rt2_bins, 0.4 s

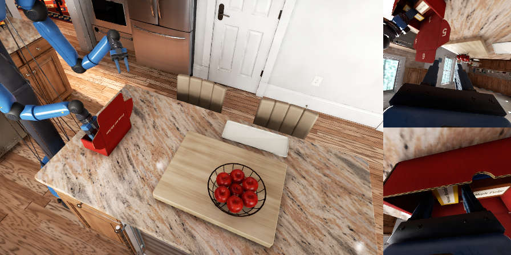R 531 -56 50, 45 -1 -89, 1 100 0, 68. L 536 258 316, 60 -62 -50, 72 70 0, 40. Base. Camera 1301 -685 1123, -22 63 -75, 93 37 4

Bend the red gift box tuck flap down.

0 129 127 167 129 125 131 70 136 113 131 115 136 124 155 128 128 128
